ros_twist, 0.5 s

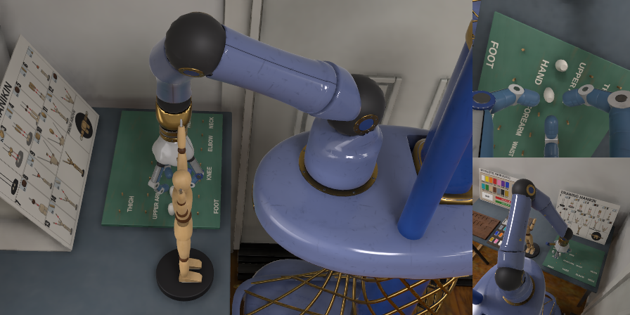R 405 -81 58, 4 13 -99, 99 -15 2, 32, tips 0 -24 132, 21 12 133, -21 12 133. Base. Camera 315 808 1160, -4 -66 -75, -100 1 5

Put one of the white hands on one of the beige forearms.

twist: {linear: {x: 0.000, y: -0.001, z: -0.014}, angular: {x: 0.00, y: 0.00, z: 0.00}}
gripper: {position: 0.029}
thumb: {thumb_x: 0.000, thumb_y: 0.007, thumb_z: 0.000}
index: {index_x: -0.005, index_y: -0.001, index_z: 0.000}
middle: {middle_x: 0.004, middle_y: -0.003, middle_z: 0.000}
cmd_vel: {linear: {x: 0.000, y: 0.000}, angular: {z: 0.000}}
